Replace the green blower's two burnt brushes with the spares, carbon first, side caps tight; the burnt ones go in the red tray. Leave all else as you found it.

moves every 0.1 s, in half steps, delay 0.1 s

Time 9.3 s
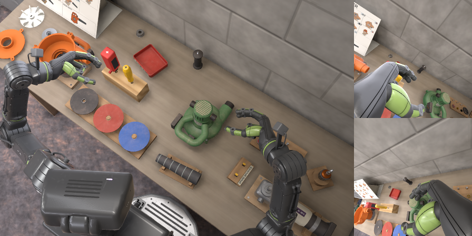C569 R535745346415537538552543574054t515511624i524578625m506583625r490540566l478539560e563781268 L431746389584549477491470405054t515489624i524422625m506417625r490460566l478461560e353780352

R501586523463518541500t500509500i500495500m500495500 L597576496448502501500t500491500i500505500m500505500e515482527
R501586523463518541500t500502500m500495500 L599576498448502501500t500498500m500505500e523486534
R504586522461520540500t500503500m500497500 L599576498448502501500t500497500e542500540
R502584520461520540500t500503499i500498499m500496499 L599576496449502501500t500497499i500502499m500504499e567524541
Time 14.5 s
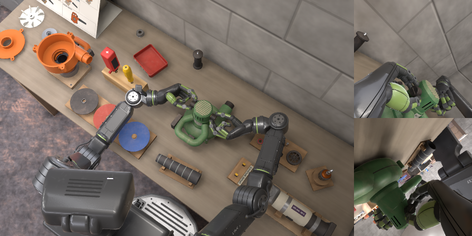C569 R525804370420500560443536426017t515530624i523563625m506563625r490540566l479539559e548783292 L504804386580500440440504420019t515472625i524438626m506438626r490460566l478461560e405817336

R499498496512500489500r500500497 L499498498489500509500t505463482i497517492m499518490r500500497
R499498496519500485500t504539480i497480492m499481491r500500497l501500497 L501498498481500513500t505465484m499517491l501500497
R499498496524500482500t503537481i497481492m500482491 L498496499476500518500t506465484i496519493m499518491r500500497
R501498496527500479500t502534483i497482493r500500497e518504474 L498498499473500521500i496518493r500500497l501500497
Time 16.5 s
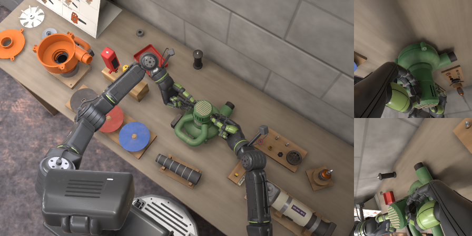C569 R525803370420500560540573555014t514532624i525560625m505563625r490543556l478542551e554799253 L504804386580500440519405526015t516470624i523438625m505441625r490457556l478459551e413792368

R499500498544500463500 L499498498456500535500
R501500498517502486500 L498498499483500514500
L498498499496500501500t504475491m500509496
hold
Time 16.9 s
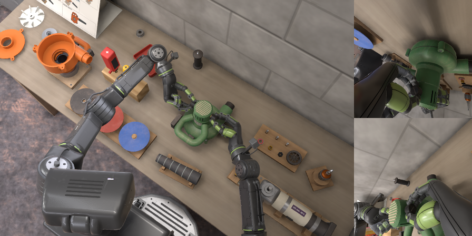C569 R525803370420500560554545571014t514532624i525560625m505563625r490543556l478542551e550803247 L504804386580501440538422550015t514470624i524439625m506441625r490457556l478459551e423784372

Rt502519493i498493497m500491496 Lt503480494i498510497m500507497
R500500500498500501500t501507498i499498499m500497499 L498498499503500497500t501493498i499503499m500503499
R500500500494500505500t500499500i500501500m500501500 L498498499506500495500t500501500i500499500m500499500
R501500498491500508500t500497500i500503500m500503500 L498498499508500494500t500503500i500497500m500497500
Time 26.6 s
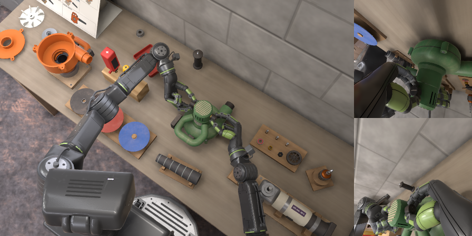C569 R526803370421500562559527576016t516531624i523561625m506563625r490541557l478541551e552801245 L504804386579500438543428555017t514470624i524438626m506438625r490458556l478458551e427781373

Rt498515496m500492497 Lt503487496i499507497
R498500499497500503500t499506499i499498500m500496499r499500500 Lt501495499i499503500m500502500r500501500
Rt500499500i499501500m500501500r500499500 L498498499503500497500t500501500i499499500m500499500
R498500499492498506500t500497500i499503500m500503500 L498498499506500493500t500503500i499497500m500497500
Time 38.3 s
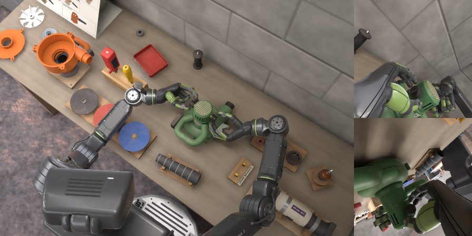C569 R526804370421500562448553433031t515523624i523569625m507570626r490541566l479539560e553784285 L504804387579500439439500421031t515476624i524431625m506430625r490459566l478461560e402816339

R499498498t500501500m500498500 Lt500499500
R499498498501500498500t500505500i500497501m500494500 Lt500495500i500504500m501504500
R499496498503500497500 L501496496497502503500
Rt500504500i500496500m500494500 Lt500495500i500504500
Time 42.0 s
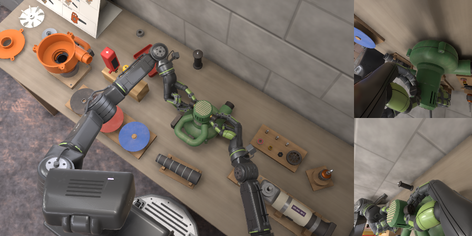C569 R526804370421500561558533575021t516528625i524563625m506564626r490543556l478542551e556797245 L504804386579501438540423550020t515471624i524436625m505436624r490457556l478458551e424783373

R498496499429502556500t500497500r500497505l501497504 L497498497570502440500t500505500i500496500m501497501r500503505l500501503
R498496499423500560500m500501500r500498506l501499504 L498498499575500437500t500502500m501498500r500502506l500501504
R501498498421500562500r500499503e524462559 L500496500578500436500r500501503
R499498498423500562500r500500502l500500502 L501496498577500438500m500499500r500500502l501502504
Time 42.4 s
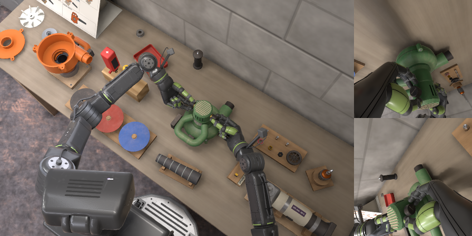C569 R526803370421500562535583545032t515523624i524569625m507570625r490540561l478539555e559794252 L504804386579500438503400503030t515476624i524431625m506431625r490460560l478459554e408792369

R499498498423500562500r500500502 L499498498577500438500r500500502
R498498499423500562500l500500502 L499496498578500436500l501501503
R498498499424500559500r500500502 L499496498575500437500r500500502
R499498498426498557500r500500502l501500502 L499498498572500440500r500500502
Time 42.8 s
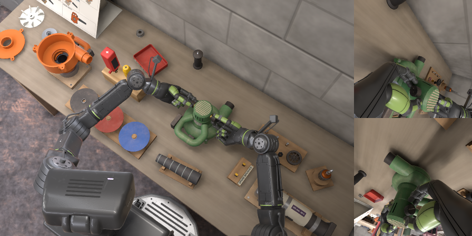C569 R526804370421500562491599489032t515523624i524569625m507570625r490540563l478540557e560788266 L504804386578501438460424449031t515476624i524430625m506430625r490460563l479461558e396803358

R499500498431500555500r500500502 L501498498569498444500r500500502l500500501
R499500498436500552500 L501498498564498446500
R499500498444500546500l500499501 L499498498558500453500
R499498498467500526500 L499500498536500471500e539522462
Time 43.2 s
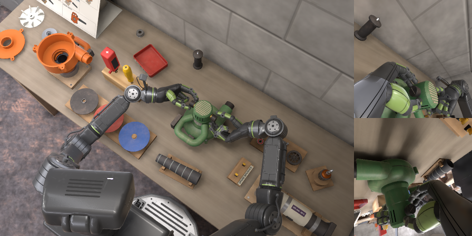C569 R526804370421500562455569442032t515523624i524569625m507570625r490540566l479540559e556784281 L504804386579500438440480423031t515476624i524430625m506430625r490460566l478461560e397813345

R499498498
R499498498500500500500 L499496496502500499500
hold
R499498498
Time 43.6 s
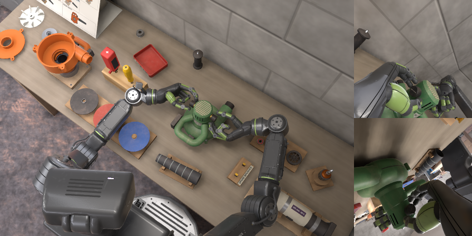C569 R526804370421500561448554433032t515523624i524569625m507570625r490540566l478539559e554783285 L504804386579500439439500421031t515476624i524430625m506430625r490460566l478461560e402815340

Rt500505500i500496500m500495500 Lt500496500i500504500m500505500
R501500498502500499500 L500498500498500501500
R501500498505500497500t499505500m500495500 L498498499497498503500t500496500i500504500m500505500
R501498498505500497500t499505500i500496500m500495500 L499498498497498503500t500496500i500504500m500505500
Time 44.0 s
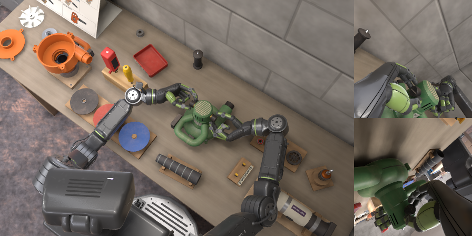C569 R526804370421500561449555434024t516527624i524566625m507566625r490540566l478539559e554783285 L504804387579500439439499421024t515473624i524434625m506434625r490460566l478461560e402815340

R499498498506500495500t500504500i500496500 L499498498494500505500i500504500
R499498498508500494500t500501500m500499500 L498498499492500506500t500496500i500504500
R501498498516500488500t501515495i499495498m499493496r500500499l501501499 L498496499484500512500t500491498i499503499m500504498l501500499
R501496498536500471500t503528489i498489496m499487494r500500497l501500497 L499498498464500529500t502477492i498509497m499511495r500500497l501500497
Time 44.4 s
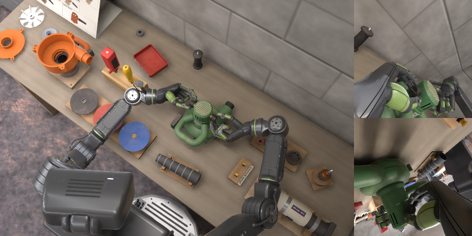C569 R526804370421500561451560437019t515529625i524563625m507564626r490540566l478539559e554783284 L504804387579500439439492421019t515471625i524438625m506437626r490460566l478461560e400815341

R499496498555500456500t503528488m499486493e526506449 L499498498444500546500t504468486i498513494m499515492
R501498496567500445500t501524491m500487495r500500497l501500497 L498498499431500555500t504473489i498511496m499513494r500500497
R501498496575498439500t500524490i499489496m500486494r500500497l501500497 L500498500426500559500t503475490i498512496m500514494r500500497l501500497
R501498496577498438500t499523491 L499498502423500562500t503476491m500513495
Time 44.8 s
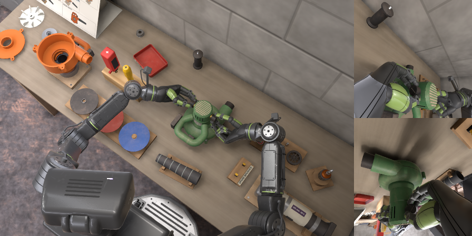C569 R526803370421500561477593470015t517532624i523562625m506563625r490540562l479539556e559785274 L504804386579500439450442436015t515468624i523438624m505438625r490460563l479461557e395808351

R501498496577500438500t499522492i499491497m500488495r500500497l500500498 L499500502420500564500t503478492i499511497m500512495r500500497
R501498496579500438500t498520493i498492498r500500497l500500498 L498500499420500566500t503480493i499510497m500511496r500500497l500500498
R501498496579500438500t498518494i498493498m499489496 L498500499420500564500t502482494i499507498m500509496l500500498
R501498498580500436500t498517494i498494498m499490496r500501498l500501498 L498500499420502564500t502485495i499506498m500508497r500499497
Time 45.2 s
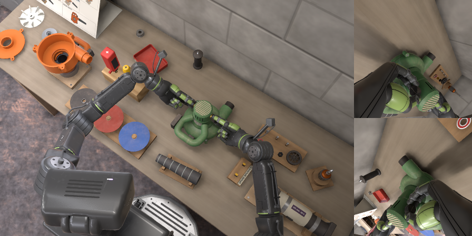C569 R526803370420500561521594528016t516532624i524562625m507563625r490540559l479539553e560790259 L504804387580500439488402484015t515469624i524439625m506439625r490460559l479461554e401797364

R499498498580500436500t499516495m499491496e483530447 L498498499420502564500t502487496i499504498m500506497l500499498
R499498496566500447500t499515495i499495498 L499498498431502555500t502489497i499504499m500506498
R499500496550500459500r499501499l500501499 L499498498448500541500r499499499
R499498498543500467500 L497498497457500533500t502486496i499505499m500508497l500499499
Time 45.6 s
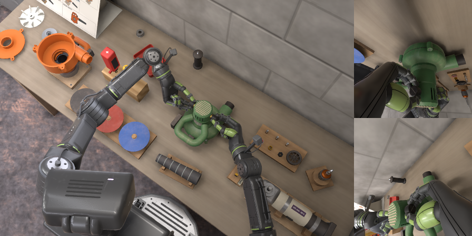C569 R526803369420500560552552568016t516532624i523562625m506563625r491541558l479540552e557796247 L504804387579501439528411536016t515470624i524438625m506438625r490459557l479460552e417787372

R497498497540500470500t499517494i499493498m500490496l500501499e504494493 L497498497460500530500r499498499
R499498498527502479500t499518494i499492498m500489496r500501499 L499496498473500521500t502485496i499506498l500499500
Rt499519493m500488495l500501500 L499496498489500509500l500499500
R499498498502500499500m500489495r500502499 Lt502486496
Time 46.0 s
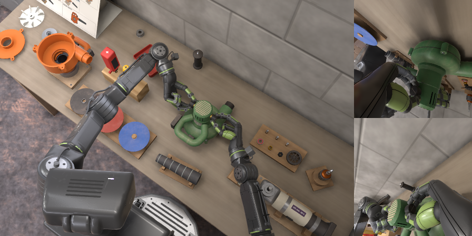C569 R526803369421500561559524577016t516532624i523562625m506563625r490542556l478541551e557797245 L504804387579501439543429556016t515469624i524439625m506438625r490458556l478459551e426782373

Lt502487497i499505499
Rt499517494
Rt499515495i499494498m500491496 Lt502489497i499504499m499507498
Rt499507498i500497499m500496498 Lt501495499i500502499m500503499
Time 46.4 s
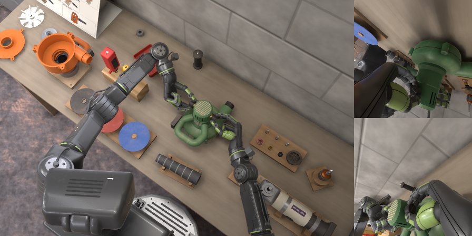C569 R526803369421500561559524577016t515532624i523562625m506563625r490543556l478542551e557797245 L504804387579500439543429556016t515470624i524438625m507438625r490457556l478458551e426781373

R501498498498500501500t500499500i500501500m500501500 L499498498503500497500t500501500i500500499m500499500
R499498498493500504500t500498500i500503500m500503500 L499498498506500493500t500503500i500498500m500497500
R498498499489500509500t500496500i500505500m500504500 L499498498511500491500t500504500i500496500m500496500
R498498499470500524500t500495500i500506500m500506500r500499502l500499501 L499498498530500478500t500506499i500493500m500492499r500502502l500501501
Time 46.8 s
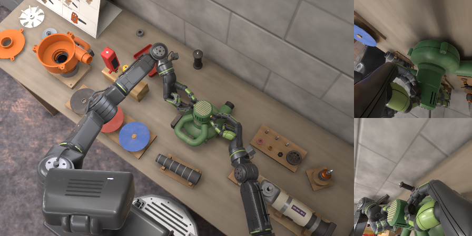C569 R526803369421500561558528576020t516529624i524564625m506565625r490543556l478542551e557796245 L504804387579500439541426553021t515472625i524437625m506436626r490457556l478458551e425782373

R498496499445500544500t499494500r500498506l501498505 L498498499552500459500t500504500m500494500r501503504l501502505
R498496499429502556500t500497500m500503500r500499504l500499503 L496498499566500447500r500502506l500501503
R498498499421502560500r500498506l501498505 L496498499572500440500l501501506
R500498500418500563500r500499505l501499504 L498498499575500439500r500500503
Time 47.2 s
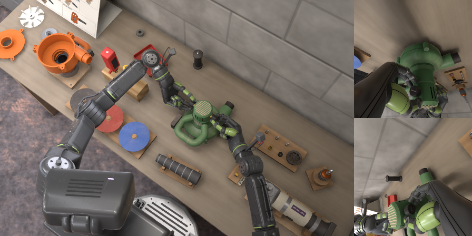C569 R526803369421500561541573554031t515524624i524569625m506570625r490542560l478540555e559794249 L504804387579500439514403518032t515476624i524430625m506430626r490460561l478460555e414789371

R500498500418500565500l501499504 L500496500577500440500r500500502l501501504
R498500499418500565500 L501496498577500440500r500500502
R499500498420500564500r500500501l500500501 L499498498575500439500r500500502
R499498498420500564500l500500501 L499498498575500439500r500500502l500500501
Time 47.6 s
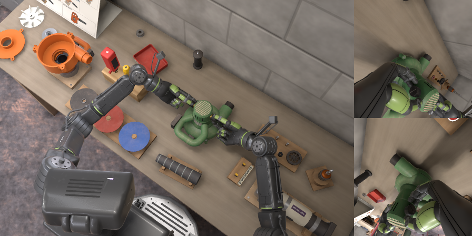C569 R526804370421500561498600498031t515524624i524569625m506570625r490540565l479539559e562788262 L504804387579500439471412462032t515477625i524430625m506430626r490460564l479461559e400799362

R499498498418500565500 L499496498577500438500r500500502
R496500499423498562500 L499498498574498441500
R497500497428498558500 L499498498569498445500
R499500498439500549500 L501498498558500453500
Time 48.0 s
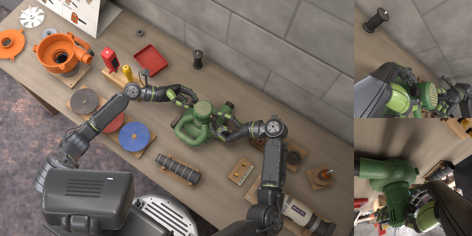C569 R526804370421500561457571444031t515524624i524569625m506570625r490540566l479539560e558783278 L504804387579500439443464426032t515476625i524430625m506430626r490460566l478461560e395809349

R499500498464500529500 L501498498536500471500
hold
R499498496
hold
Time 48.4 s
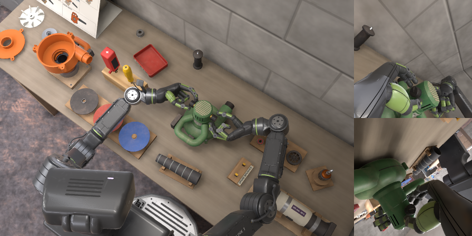C569 R526804370421500561446548430031t515524624i524569625m506570625r490540566l479539560e553782287 L504804387579500439439491421032t515476625i524430625m506430626r490460566l478461560e399814342

hold
Rm500499500 Lt500498500m500502500
R500498500501500498500t500504500i500496500m500495500 L499500498t500494500i500504501m500506500
R498498499503500497500 L499500498498500501500
R498498499504500495500m500495500 L499498498495500503500t500495500i500505500m500506499
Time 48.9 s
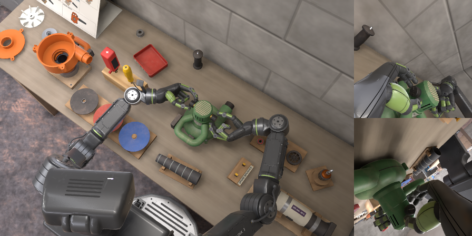C569 R526804370421500561447548431029t515525624i524569625m506569625r490540566l479539560e553782287 L504804387579500439439491421029t515475625i524431625m506432626r490460566l479461560e399814341

R499498498506500495500t500504500i500496500m500495500 L499496498494500505500t500499499i499502499m500501499
R499496498508500494500 L501498498492500506500t501491497i499505498m500504498r500500499l500500499
R499498498514500489500t500503500i500496500m500500499 L501498498486500512500t502480493i498509497m500509496r500500497l501500497
R501498498533500472500t500506498i500498499m500496498 L498498499467500528500t503471488i498514495m499514494
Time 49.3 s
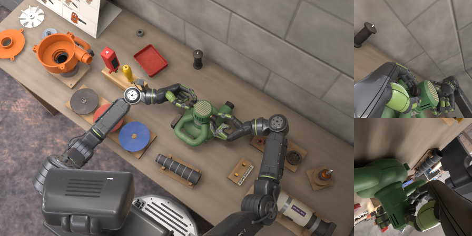C569 R526804370421500561449553433020t516529624i524563625m506564626r490540566l479539560e554782285 L504804386579500439440485422020t515471624i523436625m506436625r490460566l478461560e398814342

R501496498555500456500t501521493i498492497m500489495r500500498l500500498e529506446 L498498499447500543500t504464483i498517494m499516492r500500497
R501496498569500445500t502524491i498490496m500487495r500500497l501500497 L500498500434500553500t505464483m499517492r500500497l501500498
R501498498574500441500t501525490i498489496m500486494 L499498502426500559500i497517494l501500498
R501498496579500438500t501526489i498488496m499485494r500500497l501501497 L498500501423500562500t506467485i497515495m499516493r500500497l500500498
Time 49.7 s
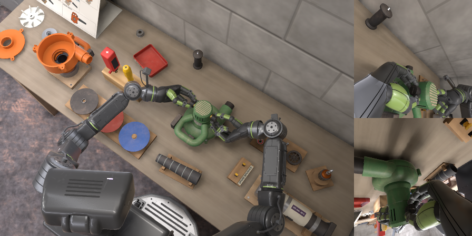C569 R526804370421500561468585458015t517532623i523561624m506563625r490540564l479539558e559783275 L504804386579500439449444434015t514468623i524439624m506438624r490460562l479461557e394807352

R501498496579498438500t501528488i498488496m499484493r500500497 L498500501423500562500t506470487i498513495m499514493r500500497l500500498
R501498496580498436500t501527489l500500498 L498500499420502564500t505474490i498511496m499512495l500500498
R501498496580500436500t500525490i499489496m500486494r500500497l500500498e500524431 L498500499422502564500t505478492i498509497m500509496r500499497l500499498
R501498496580500436500t500523491i499491497m500487495l500500498 L498500499422502564500t504481494i498507498m500508497l500499498
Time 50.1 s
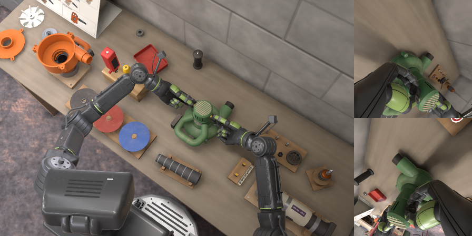C569 R526803370420500561512598516015t517532624i523561624m506563625r490540561l479540555e561789260 L504804386579499439485403482015t514469623i524439624m505439624r490460559l479461554e402796365

R501498496579500438500t500520492i499493497m500489495r500501497l500501498 L498500499423502562500t504483494i499506498m501506497
R501498498571500444500t499518494i499494498m499490496l500501498 L496498499429500556500t504484495m500506498r500499499l500499499
R499498498561502451500t499516494i499495498m499491496r500501498 L497498497439500549500i499506498l500499499
R499498498554500458500t499515495r500501499l500501499e499500481 L497498497447502543500m500507497r500498499
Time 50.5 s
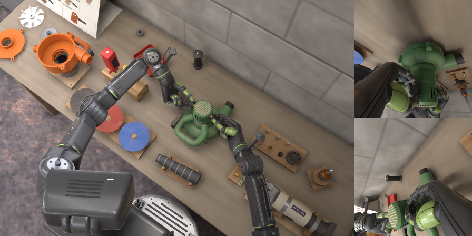C569 R526803370420500560548560563015t516532624i523561624m506563625r490541558l478540552e558795248 L504804387580500439527411536016t514469624i523438625m506438625r490459557l478459552e418786372

R499500498541500468500t499514495i499495499l500501499 L497498497461502532500t503481494i499508498m500508497l500499499
R501500498519502485500m500490496r499501499 L499498498481500515500t503479493i499510497m500509496
Rt500520493i499493498m500488495r499501499 L497498497495500503500t503478492m500510496r499499500
R501498498500500500500t500521492i499492497 Lt503478493
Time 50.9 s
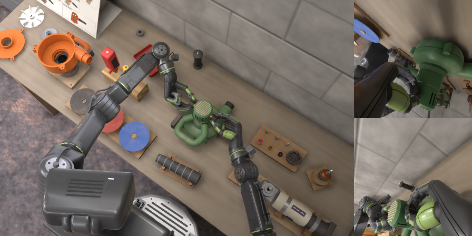C569 R526803369421500561559528576016t516531624i523561625m506563625r490542557l478542551e558795245 L504804387579500439546433559016t515469624i524438625m506438625r490458556l478458551e428780373

Rt500522492i499491497m500487495 Lt503479493m500509497
Rr500501500 Lt503480494i498509497m499508497
Lt502481494i498508497
Rt500512497i499496499m499493498 Lt501490498i499504499m500504499
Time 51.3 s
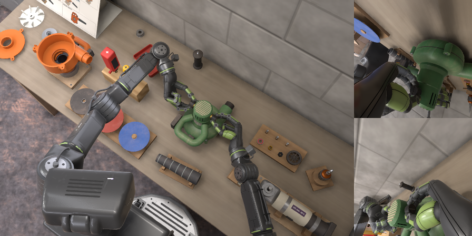C569 R526803369421500561559527576015t516531624i524560624m507562625r490542556l478542551e558795245 L504804387579500439545433559016t515469624i524438625m507439625r490457556l478458551e428780373

R499498498498500501500t500501500i500501500m499500500r500499500 L499498498502500499500t500500499i501500500m501500500
R499498498494500505500t500498500i500503500m500502500 L499498498506500495500t500502500i501498500m501498500
R498498499489500509500t500497500i500504500m500504500 L499498498511500491500t500504500i500496500m500496500
R498498499473500521500t500495499i500506500m500506499r500499502l500499501 L498498499525500478500t500505500i499493500m500492500r500501502l500501501
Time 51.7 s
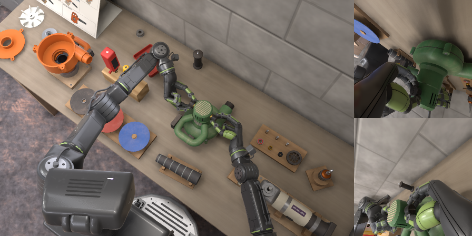C569 R526803369421500561558529576018t516529624i524562625m506564626r490542556l478542551e558795245 L504804387579500439545432558019t515471624i525437625m507438625r490457556l478458551e428781373

R498498499448500541500t499495500i500506501r500500504l501497503 L498498499549500461500t500506500m500492500r500500504l501503503
R498496499431502556500r500499504l500499504e519476533 L498498499566500447500t500503500m500495500r500501504l500501504
R498496499423502560500i500503501r500499506l500499503 L498498499572500440500m500499500r501503504l501502504
R501500498421500562500r500499505l500500502 L498498499574500441500r500502504l501501506
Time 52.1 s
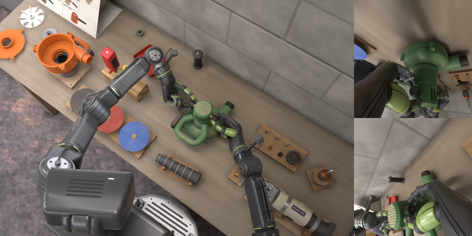C569 R526803370421499561545567559030t515524624i524568625m506569625r490541560l478539554e560793249 L504804387579500439524408531032t515477624i524431625m507429625r490458559l478460553e416787371

R498500499421500562500r500499505l500500503 L499496498574500441500r500502504e426540469
R498500499420500564500r500500502 L499496498575500439500r500500502
R498498499420500564500r500500502l500500503 L499498498575500439500r500500502
R499498498421500562500l501500502 L498498499575498439500
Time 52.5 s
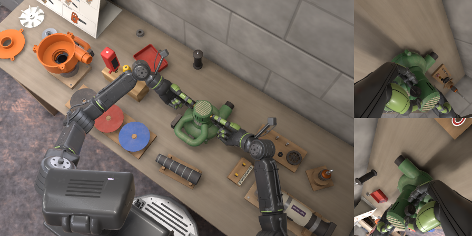C569 R526804370421500562504600506032t515523624i524569626m506570625r490540565l478540557e563787261 L504804387579500438481405475032t515477624i524430625m507430625r490460564l479461559e400797365

R499498498421498562500 L499496498575498439500r500500502
R499500498423498560500 L499496498572500440500
R499500498428500558500l500499501 L501498498569500444500
R499500498437500550500 L500500500561498451500
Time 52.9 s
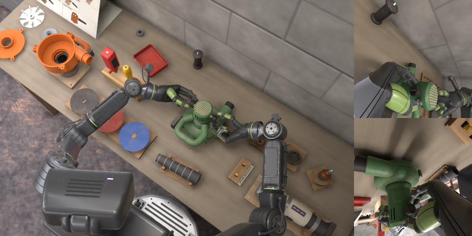C569 R526804370421500561462578450032t515523624i524570626m506570625r490540566l479540559e559782278 L503804386579500438447449432032t515477624i524430625m507430625r490460566l479461559e394807352

R499500498462500530500 L499500498536498471500
hold
L499496496502500499500
hold
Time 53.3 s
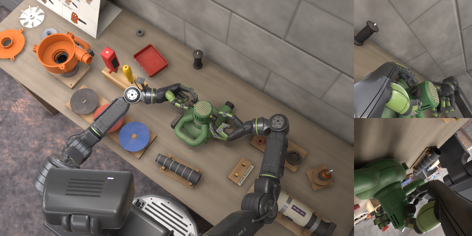C569 R526804370421500561447548430032t515523624i524570626m506570625r490540566l478539560e554781286 L503804387579500439440483422032t515477624i524430625m507430625r490460566l479461559e397813344

L501498498
R499498498i500498500 Lt500499500m500501500
R499498498502500499500t500510501i500494500m500491501 L501498498499500502500t500490500i500509500m500505500
L501498498497500503500
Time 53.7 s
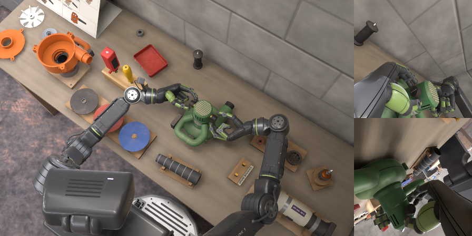C569 R526804370421500561447549431031t515523624i524569626m506570625r490540566l478539560e554781286 L504804387579500439440483422031t515476624i524430625m507430625r490460566l479461559e397813344

R499498496505500497500t500505500i500494500m500495500 L499498498497500503500t500495500i500504500m500505500
R499498498506500495500t500502499i500498499m500499499 L499498498497500503500t500501500i500503500m500505500
R499498498506500493500t501510496i499495498m500495497r500500498l501501499 L501498498494500505500t500498499i500501500m500501500
R501498498509500492500t501518494i499492497m500492496r500500497l501501497 L501496498489500507500t502482494i499509497m499507497r500499498l500500499
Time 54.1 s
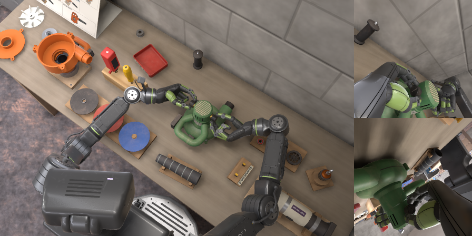C569 R526804370421500561448552432019t515529625i524563626m506564626r490540566l478539560e555781285 L503804387579500439441480422020t515472625i524436625m507436625r490460566l479461559e396813344

R501498498525500480500t501520493i498491497m500490496 L501496498473500521500t504467487i498515495m499512494r500500497l500500497
R501498496549500462500t502524491i498488496m500488495r500500497l501500497e526502454 L501498498453500538500t505463483i497517493m499515492l501500497
R501498496563500450500t502528489i498487495m499486494r500500497l501500498 L500498500436500552500t505466485m499513494r500500497
R503498497572500442500t503531487i498485495m499485494l500500498 L500500500426500559500t506467486r500500497l501499497
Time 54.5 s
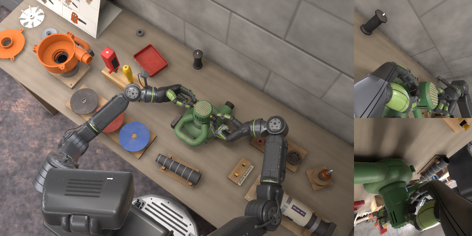C569 R526804370421500561457572445016t516532624i524562625m506563625r490540563l479540557e558782280 L504804386579500439445455429015t513469624i524439625m506438624r490460564l479461557e394808350

R503498497580500436500t503532486m499485493r500500497l500500498 L500500500418500565500t506469487i497515494
R503498497582498435500t502530487i497487496l500500498 L498502499417502567500t506471489i498513495m500511495r500500497
R503498497582498435500t502527489i497489496m500487494r500501497l500501498 L498502499417502569500t506474490i498512496m500509496r500500497l500500498
R503498497583500433500t501524490i497490496m500488495r500501497l500501498 L499502498417502569500t506477492i498511497m500508497l500500498
